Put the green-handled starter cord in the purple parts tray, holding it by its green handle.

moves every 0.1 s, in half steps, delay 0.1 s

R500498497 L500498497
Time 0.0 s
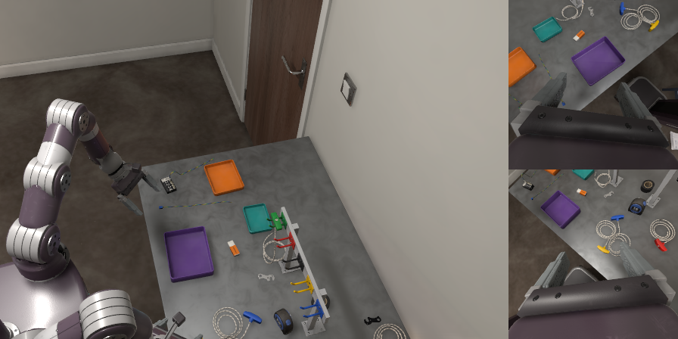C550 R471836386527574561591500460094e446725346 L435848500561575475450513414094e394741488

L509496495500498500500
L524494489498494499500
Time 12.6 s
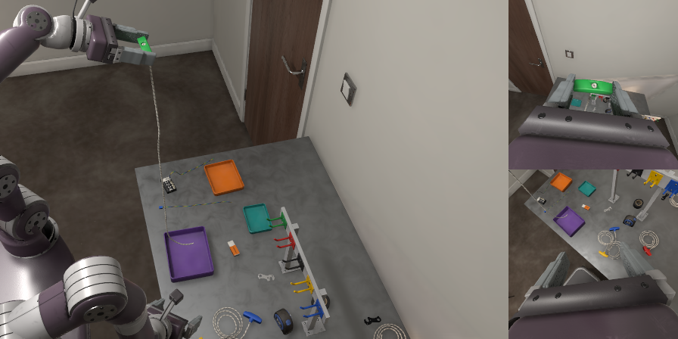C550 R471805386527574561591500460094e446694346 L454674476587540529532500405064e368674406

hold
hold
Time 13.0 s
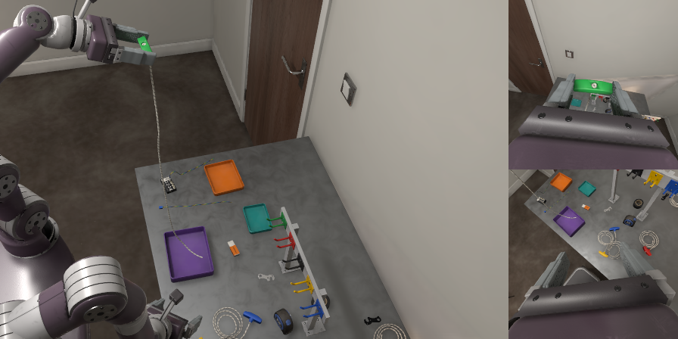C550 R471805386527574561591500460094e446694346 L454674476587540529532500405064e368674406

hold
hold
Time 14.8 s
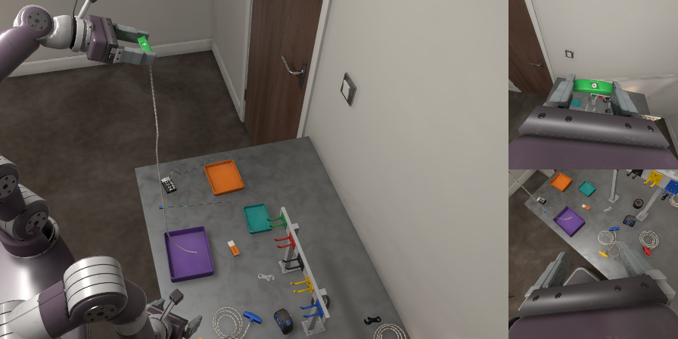C550 R471805386527574561591500460094e446694346 L454674476587540529532500405064e368674406

hold
hold
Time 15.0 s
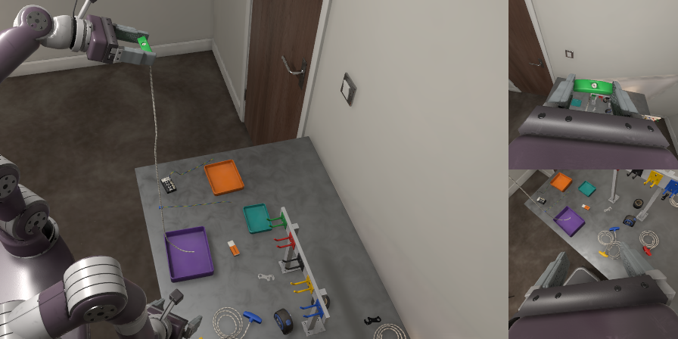C550 R471805386527574561591500460094e446694346 L454674476587540529532500405064e368674406

hold
hold
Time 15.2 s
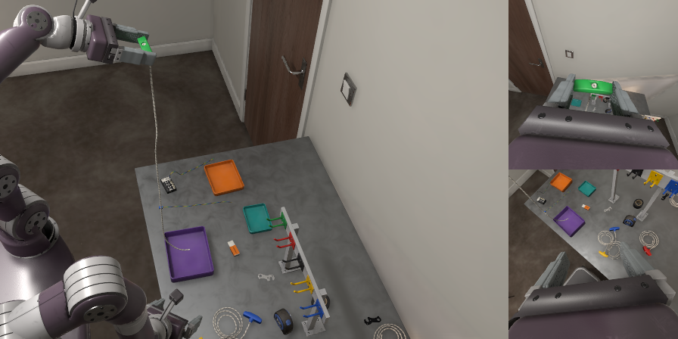C550 R471805386527574561591500460094e446694346 L454674476587540529532500405064e368674406

hold
hold
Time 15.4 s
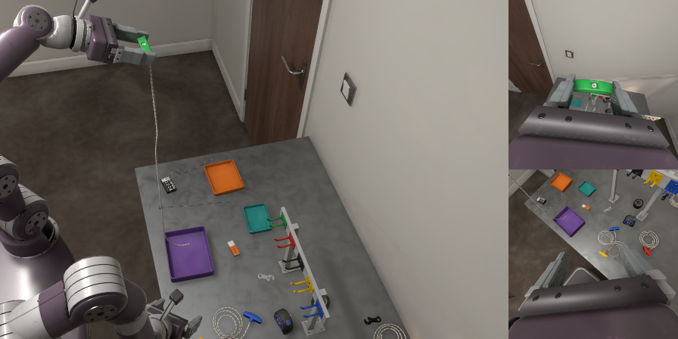C550 R471805386527574561591500460094e446694346 L454674476587540529532500405064e368674406

hold
hold
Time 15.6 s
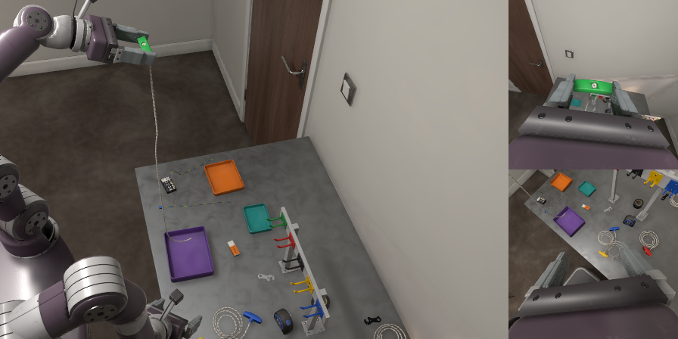C550 R471805386527574561591500460094e446694346 L454674476587540529532500405064e368674406

R498500499
R498508499e500508500 L498506499e500508500
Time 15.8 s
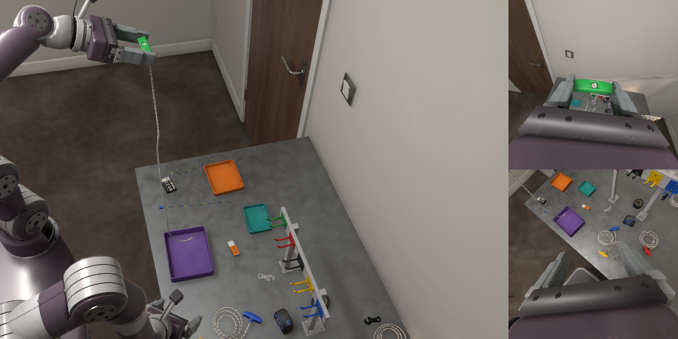C550 R471805386527574561591500460094e446694346 L454674476587540529532500405064e368674406

R498522499e500522500 L498520499e500524500
R500536500e500538500 L498538499e500538500
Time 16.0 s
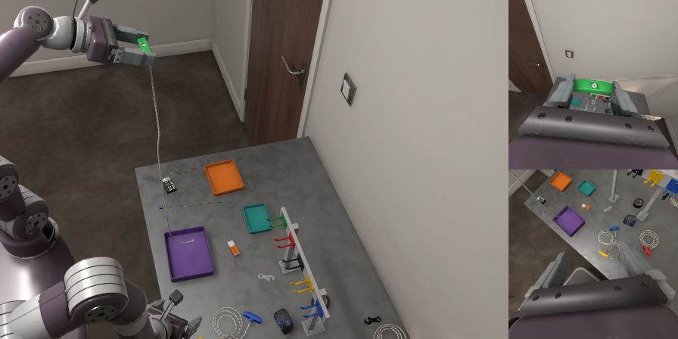C550 R471807386527574561591500460094e446695346 L454675476587540529532500405064e368675406

R500548500e504550501 L500550500e498544499
R500554500e509554502 L500554500e497544497
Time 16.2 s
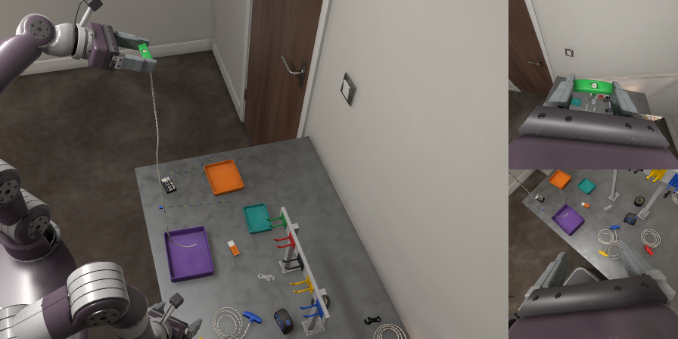C550 R471811386527574561591500460094e446699346 L454680476587540529532500405064e368679406

R500548500e504548501 L498548499e498544499
R498542499e500544500 L498542499e498544499
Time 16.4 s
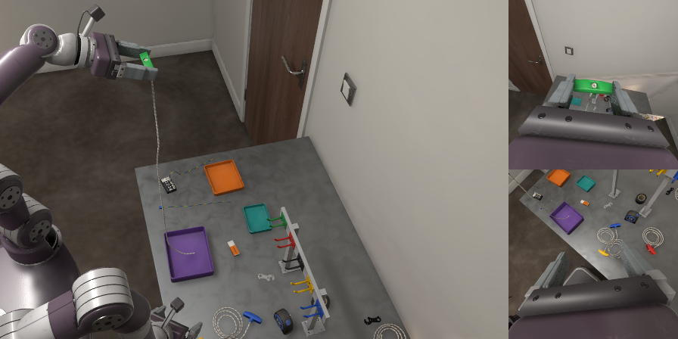C550 R471817386527574562591500460094e447704346 L454686476587540529532500405064e368683406

R497540497e498542499 L498538499e500544500
R498534499e494536498 L498532499e500542503
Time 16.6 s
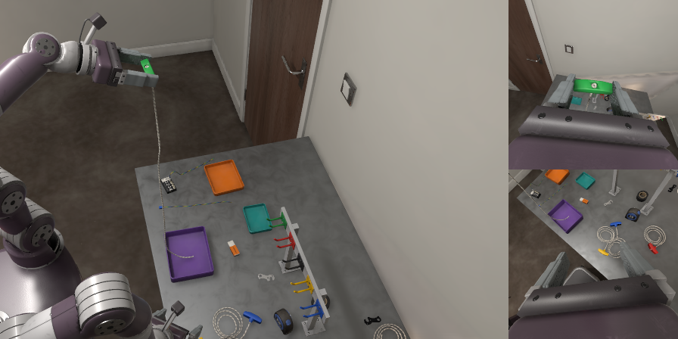C550 R471822386527574561591500460094e447709346 L454690476587540529532500405064e368688406

R498520499e490522497 L498520499e502534504
L498506499
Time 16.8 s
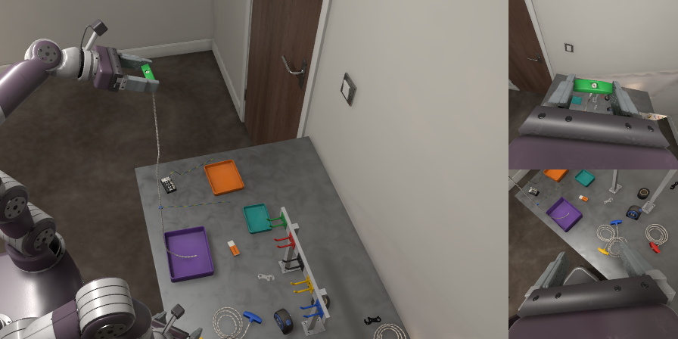C550 R471825386527574561591500460094e447713346 L454693476587540529532500405064e368692406

hold
hold
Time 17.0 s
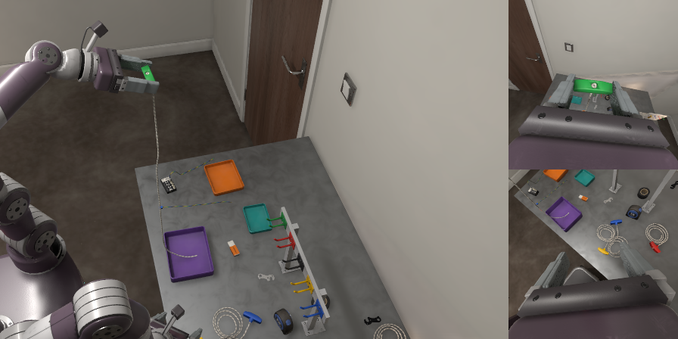C550 R471825386527574561591500459094e445714345 L454694476587540529532500405064e368695406

hold
hold
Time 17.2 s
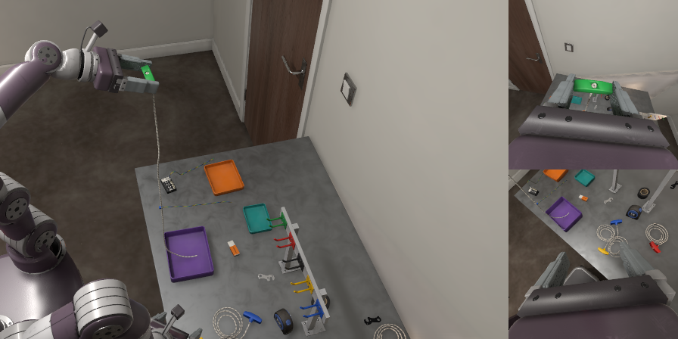C550 R471825386527574561591500460094e446714346 L454694476587540529532500405064e368694406

hold
hold
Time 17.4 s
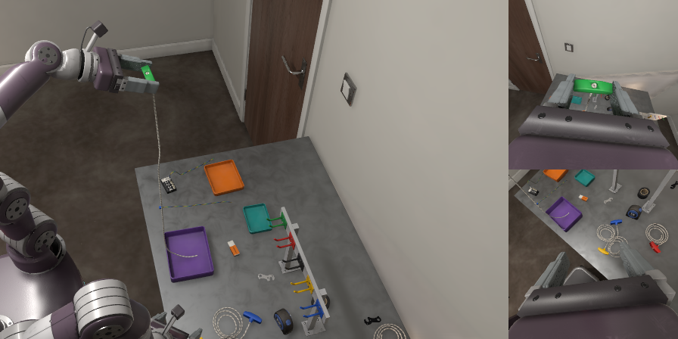C550 R471825386527574561591500460094e446714346 L454694476587540529532500405064e368694406

hold
hold
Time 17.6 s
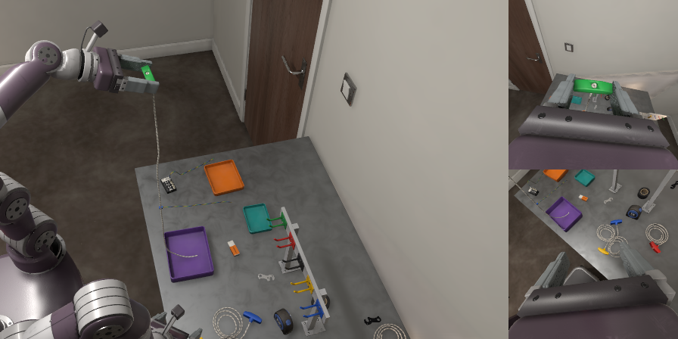C550 R471825386527574561591500460094e446714346 L454694476587540529532500405064e368694406

hold
L505510504
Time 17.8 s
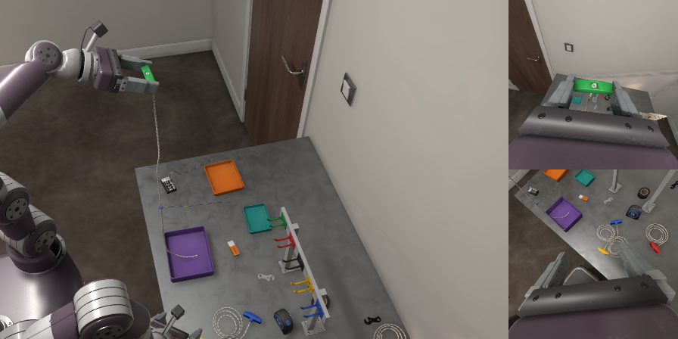C550 R471825386527574561591500460094e446714346 L454694476587540529532500405064e368694406

L514522509499500502500
L524538515
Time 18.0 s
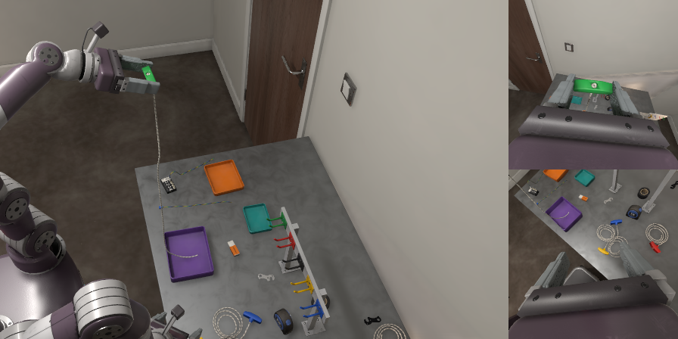C550 R471825386527574561591500460094e446714346 L455695477587541529532500405064e368694406

L533550519499498504500
L536558522
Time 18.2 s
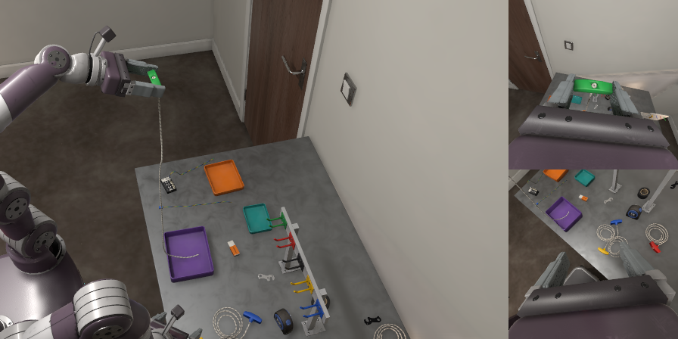C550 R471825386527574561591500460094e446714346 L458700479586542529532500405064e369694408

L536562522499500504500
L535564521499500504500
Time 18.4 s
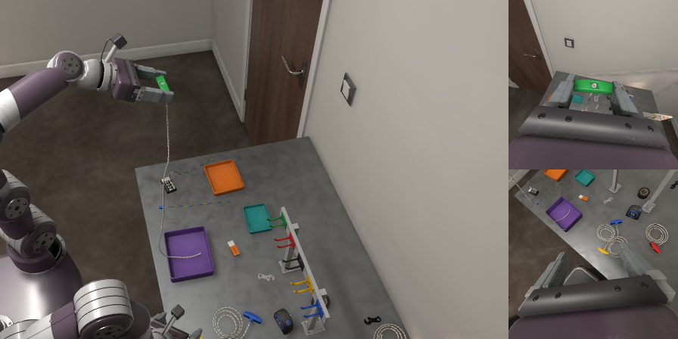C550 R471825386527574561591500460094e446714346 L462706481585543529533500405064e370693411

L533566519
L527568517500498503500
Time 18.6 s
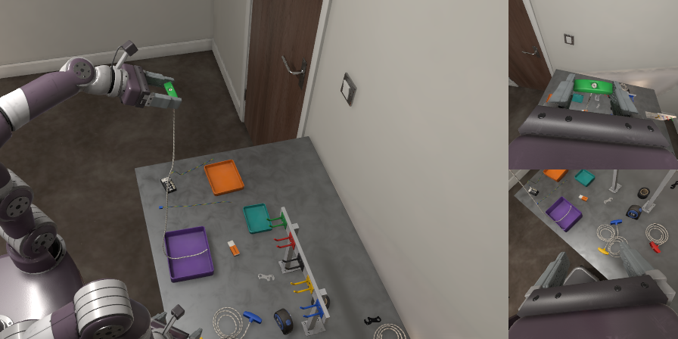C550 R471825386527574561591500460094e446714346 L466713484585545529532500405064e372693414

L523572513499498504500
L517582511498500506500
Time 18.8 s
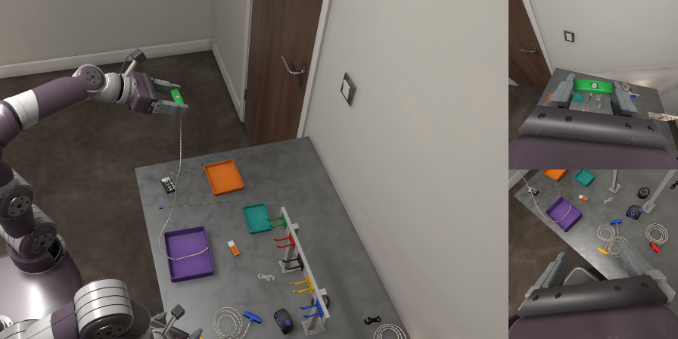C550 R471825386527574561591500460094e446714346 L469720486584546529533501406064e374692417

L514594509498500506500
L506604505498500506500
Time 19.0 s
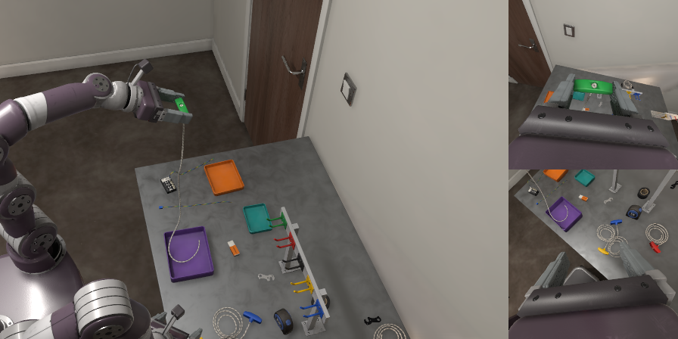C550 R471825386527574561591500460094e446714346 L471729487583548529533500405064e376692419

L500610500498500506500
L496612499498500506500
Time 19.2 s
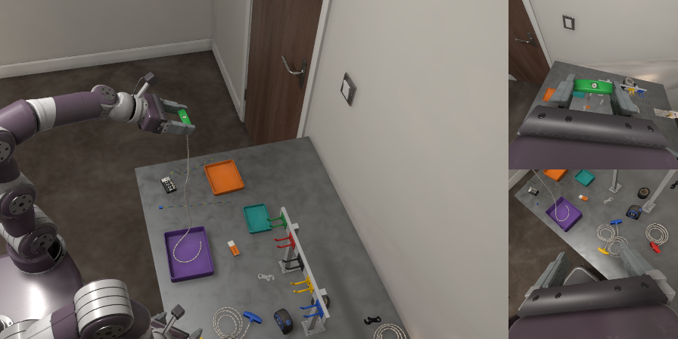C550 R471825386527574561591500460094e446714346 L472741487582549528533500405064e379692422

L496612499498500506500
L496614499499500507500
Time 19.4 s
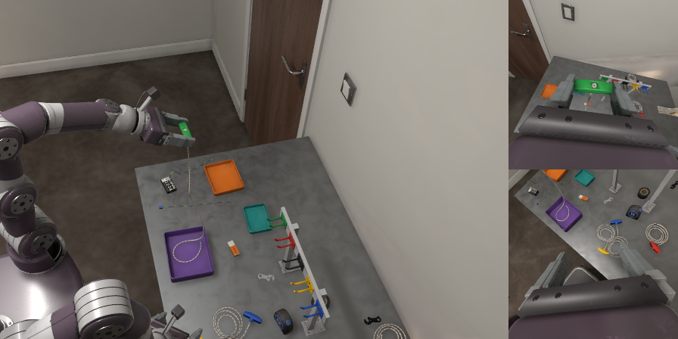C550 R471825386527574561591500460094e446714346 L472753487581551528532500405064e382692425

L497614497499500507500
L497612497498500506500
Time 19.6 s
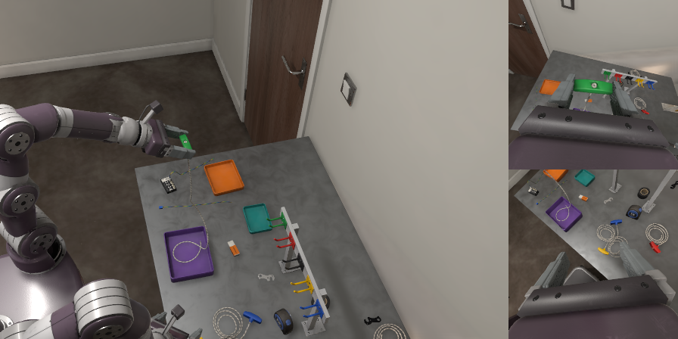C550 R471825386527574561591500460094e446714346 L472765487580553527532500405064e386693430

L497610497498500506500
L496612499
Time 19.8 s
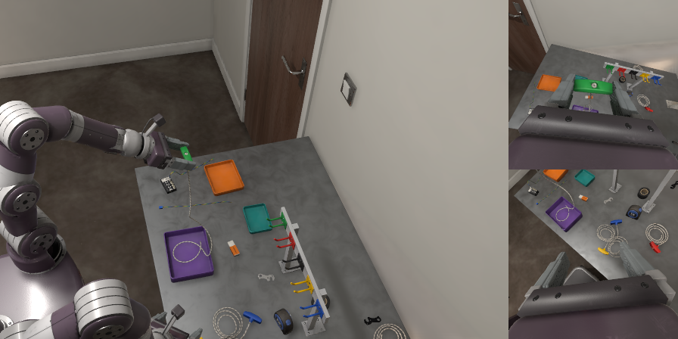C550 R471825386527574561591500460094e446714346 L472776487579555527532500405064e391695435

L495610496499500504500
L497610497
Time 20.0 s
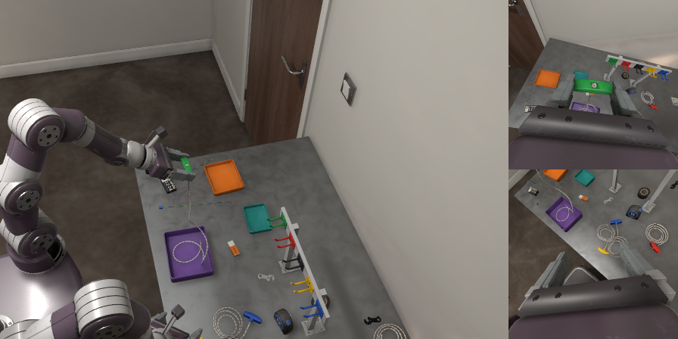C550 R471825386527574561591500460094e446714346 L471789487578556527532500405064e397699441

L497610497500500503500
L497610497
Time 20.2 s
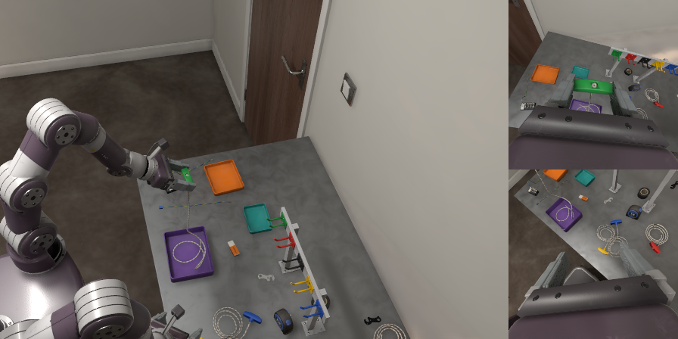C550 R471825386527574561591500460094e446714346 L471800487578557526532500405064e403705447

L497608497500498503500
L497608497
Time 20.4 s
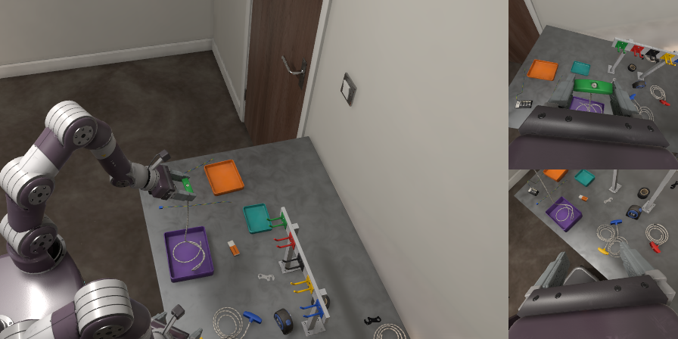C550 R471825386527574561591500460094e446714346 L471812487577558526532500405064e409712454

L497610497500500503500
L497608497
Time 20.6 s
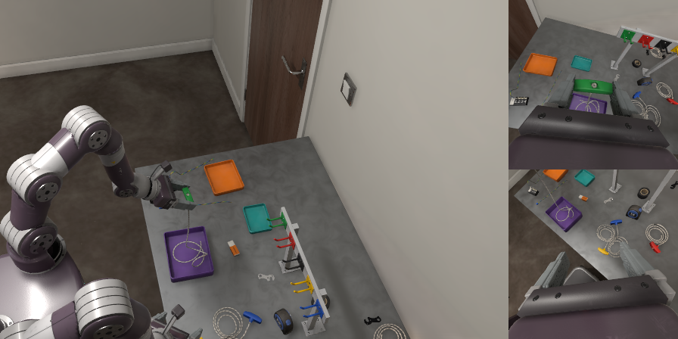C550 R471825386527574561591500460094e446714346 L471824487576559527533500406064e415721459

L497606497499500502500
L497602497497500503500
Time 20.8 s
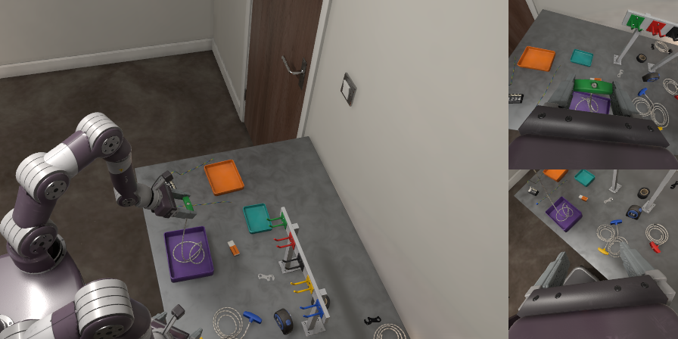C550 R471825386527574561591500460094e446714346 L471836488576560526533500406064e420731464

L498596496499500504500
L498592496498500506500
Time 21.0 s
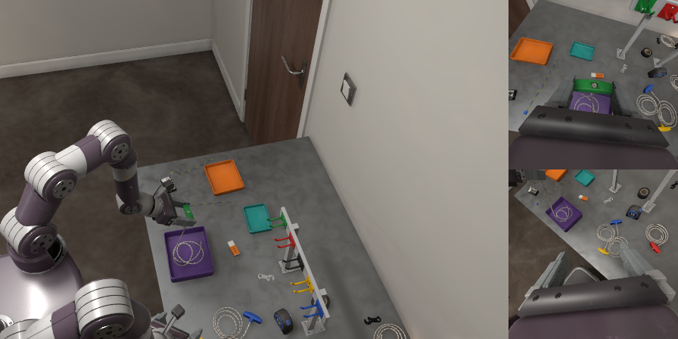C550 R471825386527574561591500460094e446714346 L471847488575561526533500406064e423741468

L497590497498500506500
L497590497498500506500
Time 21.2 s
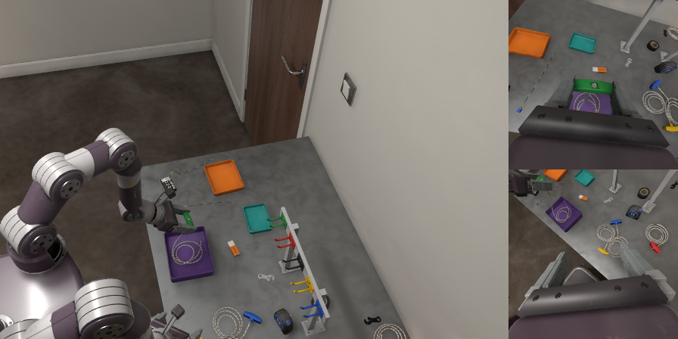C550 R471825386527574561591500460094e446714346 L471857487573563525533500406064e426750470

L497588497498500506500
L498584499498500506500
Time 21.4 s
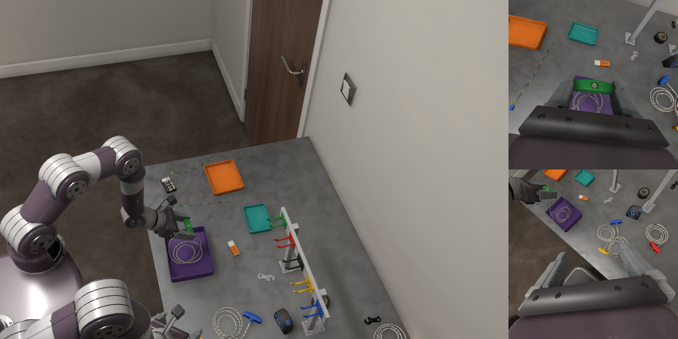C550 R471825386527574561591500460094e446714346 L470867487572565525533500406064e427759471

L497580497498500506500
L497568497499500504500
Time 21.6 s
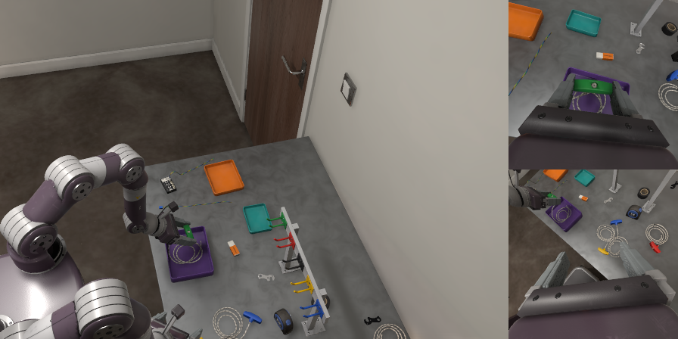C550 R471825386527574561591500460094e446714346 L470876488570567524533500406064e429767472

Re502500501 L498554499500500503500e435560431
L497548500500500503500
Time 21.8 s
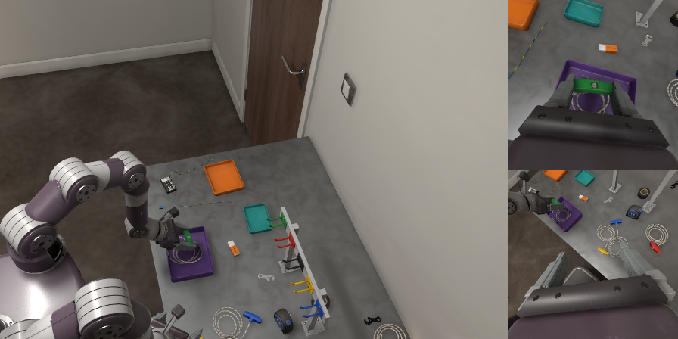C550 R471825386527574561591500460094e446714346 L470884487569568524533500406064e429774472

L493546496
L493538496499500502500
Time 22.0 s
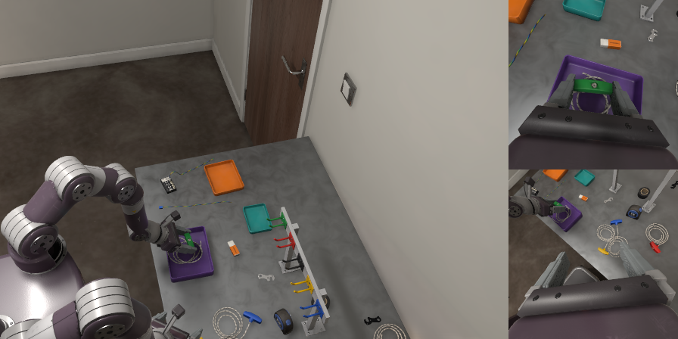C550 R471825386527574561591500460094e446714346 L470889488569569524533500405064e422780466

L496530499499500502500
L497516500
